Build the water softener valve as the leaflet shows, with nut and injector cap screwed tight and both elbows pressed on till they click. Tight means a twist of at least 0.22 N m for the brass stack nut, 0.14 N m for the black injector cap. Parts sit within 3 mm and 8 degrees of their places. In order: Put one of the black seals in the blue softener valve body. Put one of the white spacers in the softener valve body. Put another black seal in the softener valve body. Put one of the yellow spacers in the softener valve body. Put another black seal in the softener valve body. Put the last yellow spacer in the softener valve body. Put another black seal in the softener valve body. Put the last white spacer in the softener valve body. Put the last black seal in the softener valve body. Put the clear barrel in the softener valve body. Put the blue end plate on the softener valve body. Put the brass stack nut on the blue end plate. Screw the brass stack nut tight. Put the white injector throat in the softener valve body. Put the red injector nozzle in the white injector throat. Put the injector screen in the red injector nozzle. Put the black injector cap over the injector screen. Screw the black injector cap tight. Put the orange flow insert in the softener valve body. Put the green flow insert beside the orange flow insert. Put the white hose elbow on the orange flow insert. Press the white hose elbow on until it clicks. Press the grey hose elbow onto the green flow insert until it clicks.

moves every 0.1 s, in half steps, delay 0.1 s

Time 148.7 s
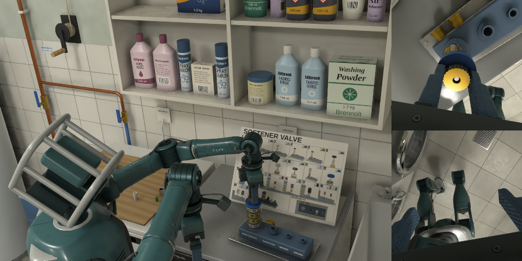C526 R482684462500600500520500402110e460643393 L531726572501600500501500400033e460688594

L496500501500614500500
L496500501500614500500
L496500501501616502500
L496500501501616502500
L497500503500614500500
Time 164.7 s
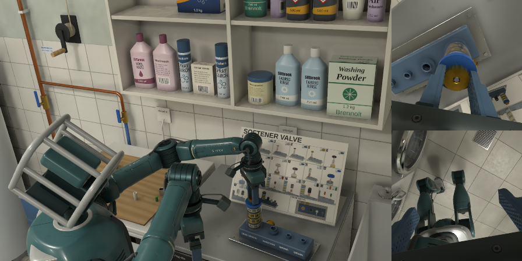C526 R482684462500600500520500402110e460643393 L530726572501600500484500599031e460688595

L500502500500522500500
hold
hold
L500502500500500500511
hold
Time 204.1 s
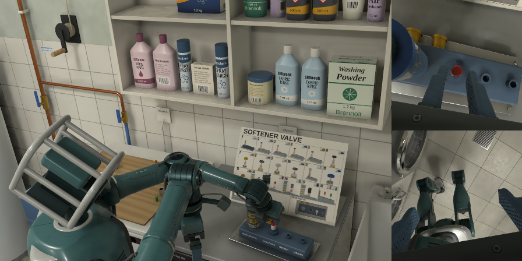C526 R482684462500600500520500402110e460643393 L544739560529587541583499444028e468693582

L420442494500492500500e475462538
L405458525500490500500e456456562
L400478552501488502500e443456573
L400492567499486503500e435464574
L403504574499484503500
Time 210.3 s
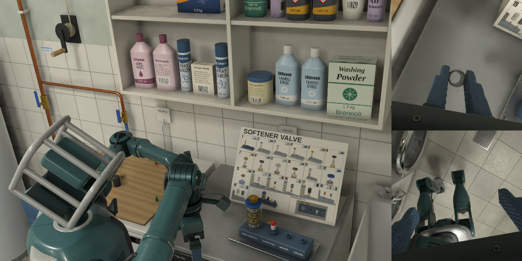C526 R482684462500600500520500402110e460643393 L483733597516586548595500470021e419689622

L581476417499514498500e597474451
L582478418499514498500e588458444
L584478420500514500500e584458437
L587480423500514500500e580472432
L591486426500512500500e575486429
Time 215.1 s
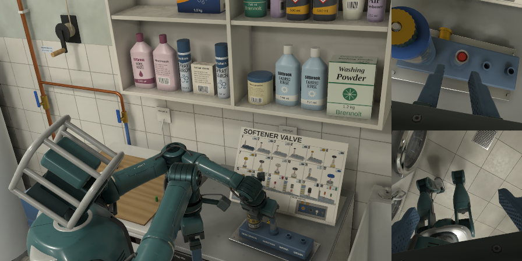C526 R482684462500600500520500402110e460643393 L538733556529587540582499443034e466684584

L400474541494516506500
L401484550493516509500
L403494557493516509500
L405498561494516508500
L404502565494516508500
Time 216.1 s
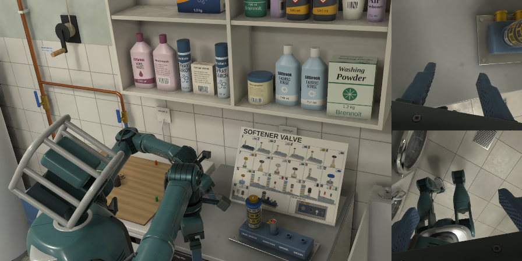C526 R482684462500600500520500402110e460643393 L490727582529593522562499421057e420686621

L411514573494518508500
L413514573494516508500
L415514572495516510500
L415514572497516510500
L416516574497516510500e395536473
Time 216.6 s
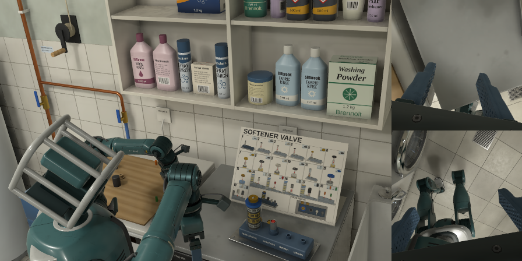C526 R482684462500600500520500402110e460643393 L467731601525596513549499413057e387695624

L416518574497516510500e402538469
L416518576496518508500e417534463
L416518576497518510500e428526464
L416518576499516509500
L418518575499516509500
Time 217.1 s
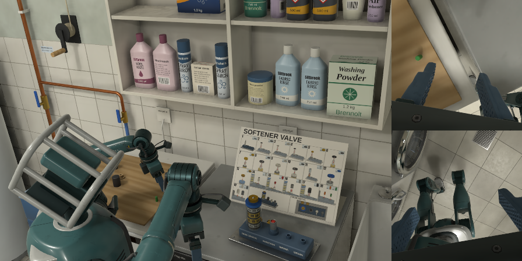C526 R482684462500600500520500402110e460643393 L445735620520598507535499406057e362703615

L416518576499516509500
L417520578499518509500e463508473
L419520577499518509500e473512478
L419522577499516509500
L419522577500516511500
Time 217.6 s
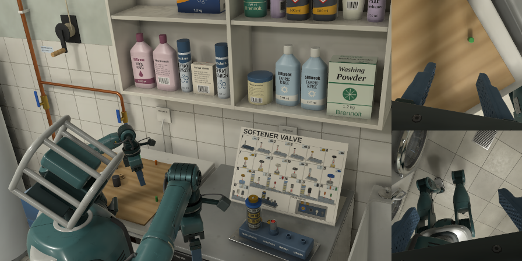C526 R482684462500600500520500402110e460643393 L424740640513599503521500402057e351706607

L417522578500516511500
L419522577501516508500e497498499
L423524576501516508500e500500500
L429524569501516508500e506496506
L439520562501514508500e510490509
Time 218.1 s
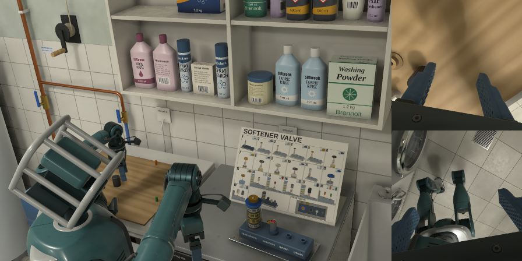C526 R482684462500600500520500402110e460643393 L402747659506600500507500400057e349705606

L452520551502510506500e510492509
L466518537502508506500e509498507
L482510521e506500504
Le503498503
hold
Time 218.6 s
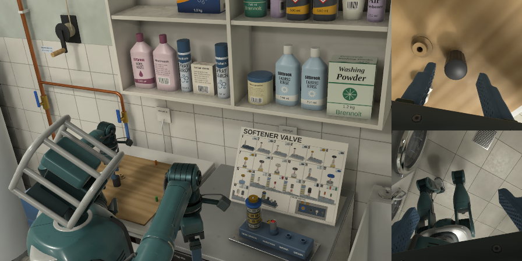C526 R482684462500600500520500402110e460643393 L391751671501600500498500400057e351704608

hold
L502510499
L502520499
L502526499502502499500
L500524500
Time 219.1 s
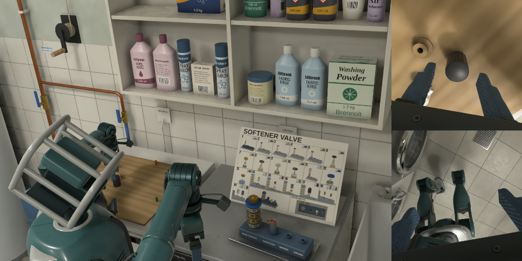C526 R482684462500600500520500402110e460643393 L391753671500600500498500400057e351704608

L499514498
L500504500
hold
L500500500500500500471
hold
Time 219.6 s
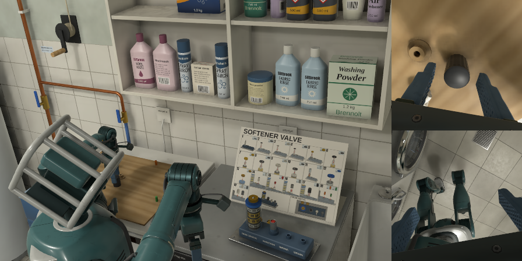C526 R482684462500600500520500402110e460643393 L391756671501600501497501400057e350704607

hold
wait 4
L500500500500500500494
hold
hold
hold
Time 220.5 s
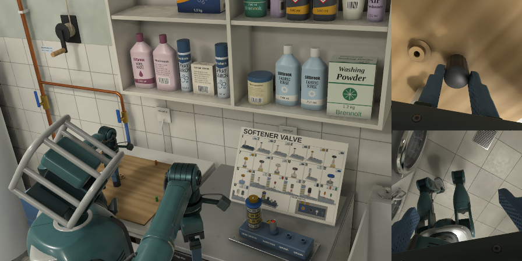C526 R482684462500600500520500402110e460643393 L391756671501600501497501400033e350704607

hold
L508476493498498501500
L517454483498494501500
L540448458500486500500e497498499
L560460436500480500500
L573466425500476500500e495486498
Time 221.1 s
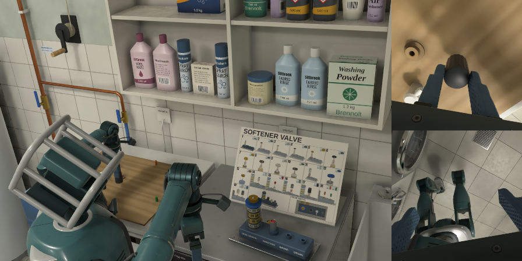C526 R482684462500600500520500402110e460643393 L397748665500600501504501400033e350703607

L577470422497476499500
L578472420497476499500e507474508
L578472422499476498500e515474514
L580474421500474500500e524482519
L580476421498474501500e535492526
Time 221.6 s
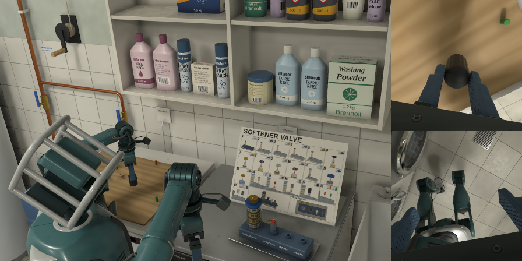C526 R482684462500600500520500402110e460643393 L417740645501600501525501403033e351698608

L580476421498476501500e542494530
L581476423499476498500e554496532
L581476423499474498500e561496534
L582478425499474498500e569494535
L582478425498474501500e580494534
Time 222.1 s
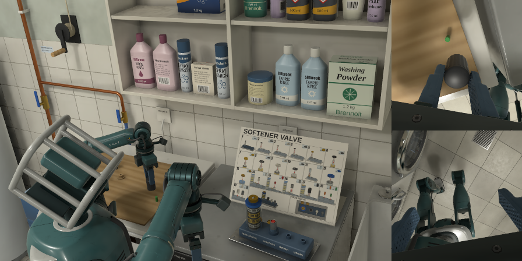C526 R482684462500600500520500402110e460643393 L438734625501600501546500411033e363697616

L582478425498474501500
L582480425500474500500
L582482425500474500500
L584482426500474500500
L585480428499474498500
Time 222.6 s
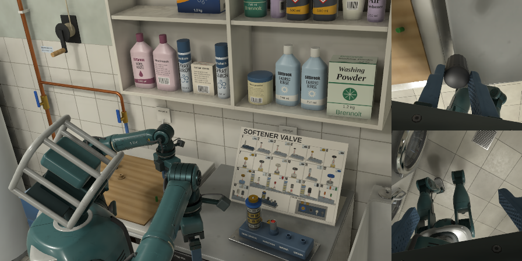C526 R482684462500600500520500402110e460643393 L459729605500600501565500424033e386694624

L585482428499474498500
L585482428499474498500e609480489
L587484427500474500500e612474480
L587484429500474500500
L588486431499474498500
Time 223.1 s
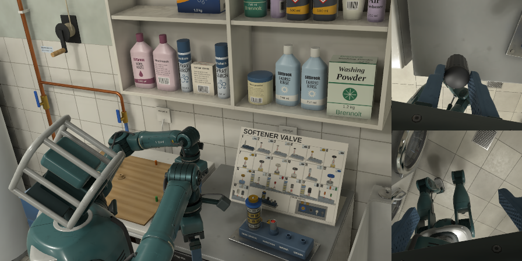C526 R482684462500600500520500402110e460643393 L482724587500600500581500441033e415690623

L589488433499474498500
L591490434499474498500
L594492435500474500500
L595494439500474500500
L597496443499474498500
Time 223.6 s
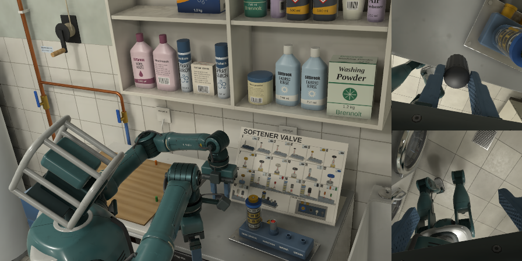C526 R482684462500600500520500402110e460643393 L505721569500600500593500462033e442686611

L598500447501474497500
L600504454501474497500
L606512465499474498500
L605522478499476498500
L592532502501482497500
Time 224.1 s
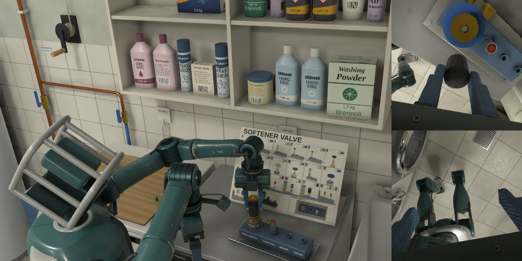C526 R482684462500600500520500402110e460643393 L532722557500600499599500485033e463684589

L573538521501488497500
L547538530
L526536527
L510524518502500499500
hold
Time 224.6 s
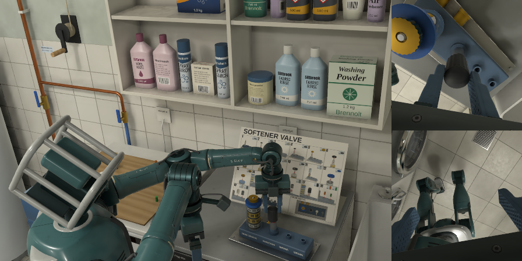C526 R482684462500600500520500402110e460643393 L545731561500600499600500492033e471687573

hold
hold
L501500502
hold
hold
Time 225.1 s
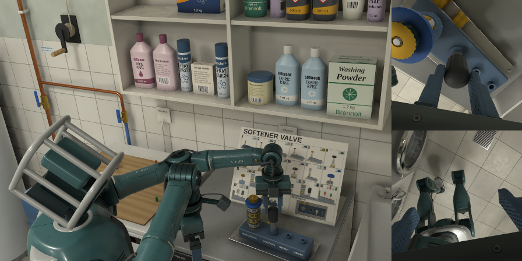C526 R482684462500600500520500402110e460644393 L545732562500600500600500493033e471687573

L500504500
L500508500
L500510500
L500510500
L500512500
L500512500
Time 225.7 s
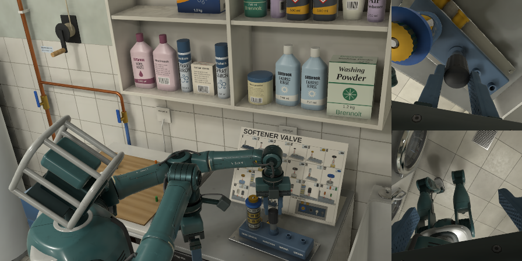C526 R482684462500600500520500402110e460644393 L545733561500600500600500492033e472688573

L500512500
L500510500
L500510500
L500510500
L500512500
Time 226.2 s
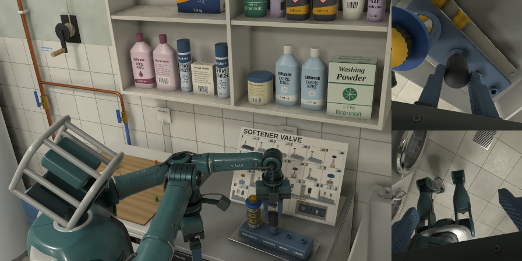C526 R482684462500600500520500402110e460644393 L545736561500600500600499493033e471690574

L500512500498500501500
L500512500
L500512500
L500510500
L500510500
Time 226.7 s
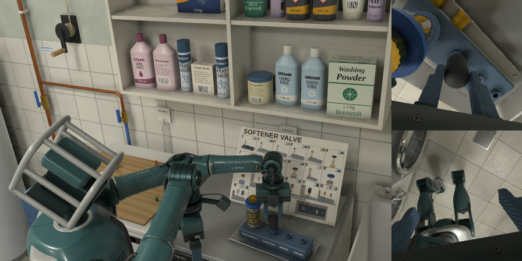C526 R482684462500600500520500402110e460644393 L545740561500600499600500492033e471691574

L500510500
L500510500
hold
hold
L500500500500500500500
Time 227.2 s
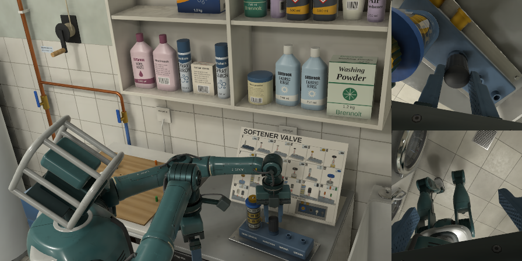C526 R482684462500600500520500402110e460643393 L546741561501600499600499492033e471692574

hold
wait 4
L499500503500542500500
L499500503500586500500
L499500503500606500500
L498500501502606499500
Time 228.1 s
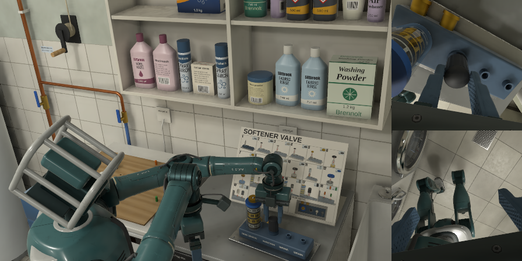C526 R482684462500600500520500402110e460644393 L546741561500600499589499455033e471692574

L498500501500606500500
L498500501500608500500
L498500501500608500500
L498500501500608500500
L498500501500608500500
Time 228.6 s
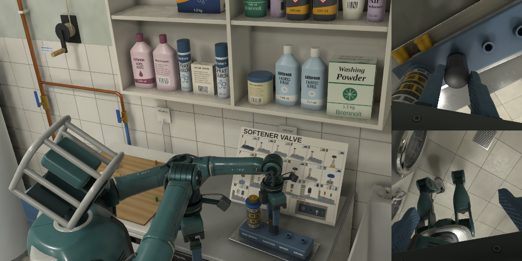C526 R482684462500600500520500402110e460644393 L546741561500600499515499401033e471692574

L498500501500608500500
L498500501500608500500
L498500501500606500500
L498500501500608500500
L498500501500608500500
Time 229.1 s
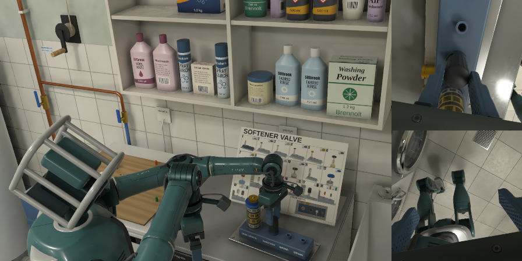C526 R482684462500600500520500402110e460644393 L546741561500600500428500431033e471692574

L498500501500608500500
L498500501500606500500
L498500501500606500500
L498500501500608500500
L498500501500608500500
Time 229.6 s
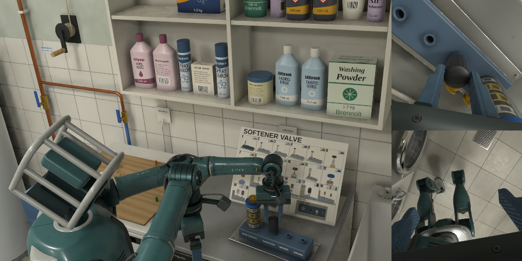C526 R482684462500600500520500402110e460644393 L546741561501600500402501519033e471692574

L498500501500608500500
L498500501500608500500
L498500501500608500500
L498500501500608500500
L498500501500600500500
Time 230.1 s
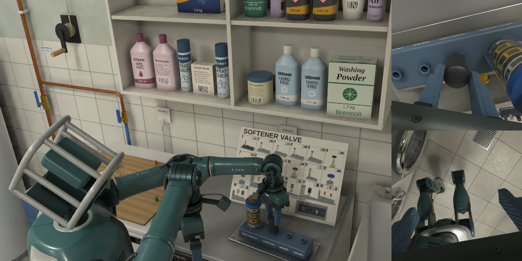C526 R482684462500600500520500402110e460644393 L546742561501600500460501592033e471692574

L498500501500564500500
L498500501500526500500
hold
hold
L498500501500500500510
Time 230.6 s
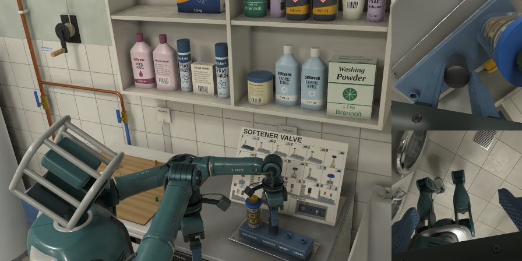C526 R482684462500600500520500402110e460644393 L546742561501600500497500600033e471692574

L498500501500500500509
hold
hold
L500500500500492500500
L500500500498454501500
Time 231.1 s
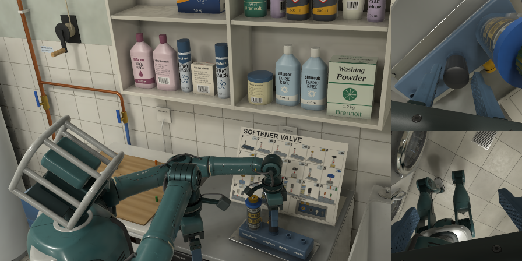C526 R482684462500600500520500402110e460644393 L545742561501600500497500600042e471692575

L500500500498412501500
L500500500500390500500
L500500500501386502500
L500500500501384502500
L500500500500384500500
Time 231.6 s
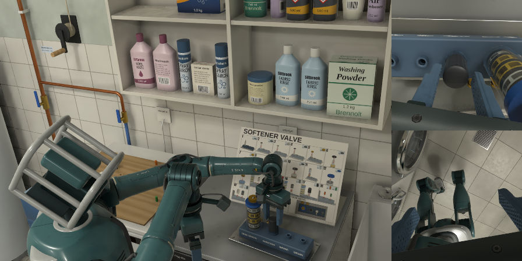C526 R482684462500600500520500402110e460644393 L545742562500600499425500566042e471692574

L500500500500384500500
L500500500500386500500
L500500500500386500500
L500500500500384500500
L500500500500384500500
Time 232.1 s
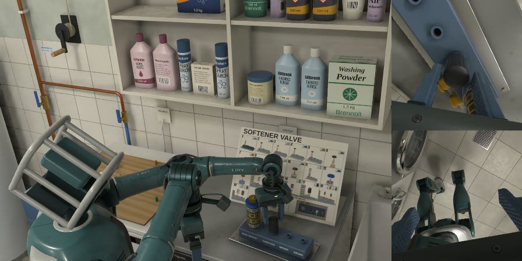C526 R482684462500600500520500402110e460644393 L545742562500600499405500470042e471692574

L500500500500386500500
L500500500500386500500
L500500500500386500500
L500500500500386500500
L500500500500386500500
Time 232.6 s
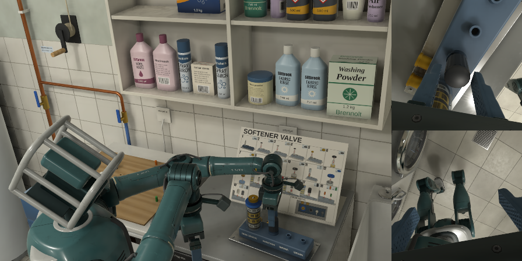C526 R482684462500600500520500402110e460644393 L545742562501600499476499403042e471692575

L500500500500384500500
L500500500501384502500
L500500500501384502500
L500500500500386500500
L500500500500386500500
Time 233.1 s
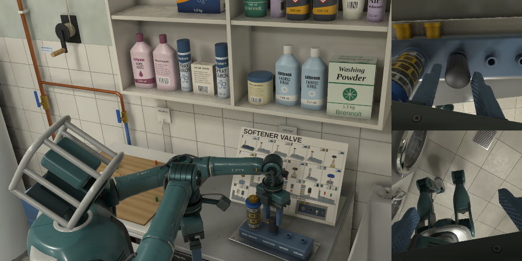C526 R482684462500600500520500402110e460644393 L545742561500600499571500430042e471692574

L500500500500384500500
L499500498500384500500
L500500500500386500500
L500500500500386500500
L500500500500386500500
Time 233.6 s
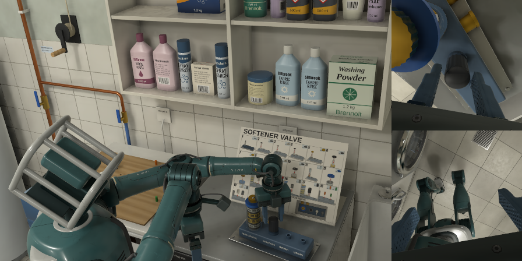C526 R482684462500600500520500402110e460644393 L545742562501600499597499524042e471693575

L500500500500384500500
L501500502498392501500
L500500500498430501500
L499500498500474500500
hold
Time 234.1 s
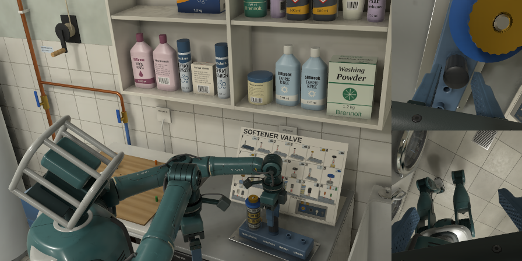C526 R482684462500600500520500402110e460644393 L546742561501600499548500588042e471693575

L501500502500500500486
hold
L500500500
hold
L500500500500508500500
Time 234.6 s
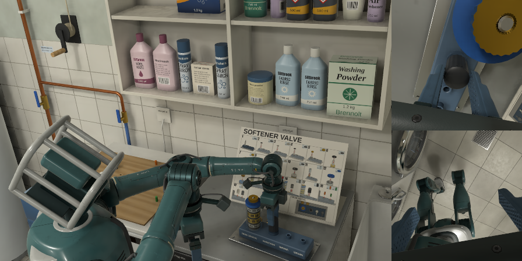C526 R482684462500600500520500402110e460644393 L545742561501600499548500588033e471693575

L500500500500546500493
L500500500500588500504
L500500500500610500500
L500500500500614500500
L500500500500614500500
